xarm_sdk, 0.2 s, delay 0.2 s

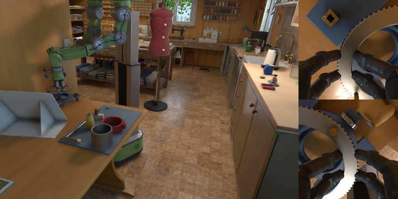R 535 -31 133, 0 0 -100, -22 -97 0, 15, tips 19 -15 146, 18 16 146, -18 17 146, -18 -14 146. L 567 108 131, -1 0 -100, -23 -97 0, 15, tips 18 13 145, 18 -18 144, -18 -18 146, -18 13 145. Base. Camera 1050 1572 706, -63 -67 -40, -74 67 5
right.set_servo_cartesian([535.3, -31.0, 132.5, -179.9, 0.2, -12.9])
right.set_gripper_position(100)
right.move_thumb(18.5, -14.5, 145.9)
right.move_index(18.4, 16.4, 145.7)
right.move_middle(-18.4, 16.5, 145.6)
right.move_ring(-18.4, -13.9, 145.6)
left.set_servo_cartesian([567.0, 108.2, 131.1, 179.9, 0.5, -13.2])
left.set_gripper_position(99)
left.move_thumb(17.9, 12.8, 145.5)
left.move_index(18.4, -17.9, 144.3)
left.move_middle(-18.4, -17.8, 145.5)
left.move_ring(-18.4, 12.8, 145.2)
base.move(0.0, 0.0, 0.0)

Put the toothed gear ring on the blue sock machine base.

right.set_servo_cartesian([532.6, -33.5, 97.1, -179.7, -0.2, -13.4])
right.set_gripper_position(1)
right.move_thumb(19.6, 19.6, 124.9)
right.move_index(17.4, -29.7, 113.7)
right.move_middle(-19.4, -28.5, 113.6)
right.move_ring(-19.4, 30.1, 113.6)
left.set_servo_cartesian([565.9, 105.5, 95.7, 180.0, 0.1, -13.2])
left.set_gripper_position(0)
left.move_thumb(19.8, -19.2, 125.5)
left.move_index(17.4, 23.1, 117.3)
left.move_middle(-19.4, 29.2, 112.5)
left.move_ring(-19.4, -30.1, 114.2)
base.move(0.0, -0.1, 0.0)
